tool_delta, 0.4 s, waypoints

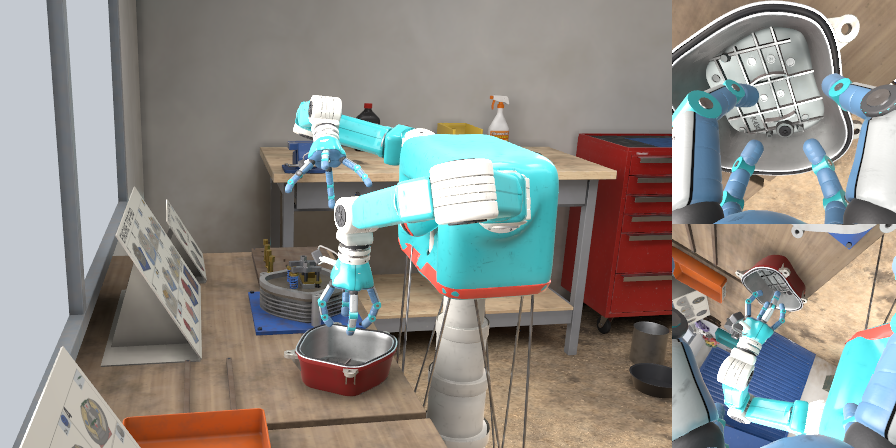R -6 351 1576, 7 75 -66, 99 -11 -3, 126, tips 0 -90 112, 89 0 112, 0 90 112, -90 0 112. L 39 544 1290, -5 100 4, -10 -4 99, 67, tips 0 46 123, 34 0 123, 0 -35 123, -33 0 123. Base. Camera 1469, 1 26 96, 100 -3 0

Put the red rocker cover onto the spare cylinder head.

R506489457491486475500t500500500i500500500m500500500r500500500 L496509499500504466472t500481500i490500500m500510500r508500500 B500500500
